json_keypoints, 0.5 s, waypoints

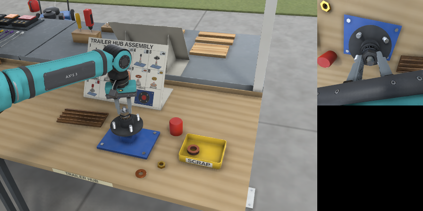R 603 -212 162, 0 0 -100, -45 89 0, 31. Base. Camera -200 -740 863, 73 35 -59, 39 -92 -6
{"arm": {"points": [603.5, -211.3, 282.1, 614.6, -234.5, 162.1, 591.6, -188.8, 162.0]}, "base": [0.0, 0.0, 0.000]}

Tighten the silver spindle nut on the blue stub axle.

{"arm": {"points": [603.7, -212.1, 281.8, 588.5, -226.5, 161.8, 618.0, -197.3, 161.8]}}
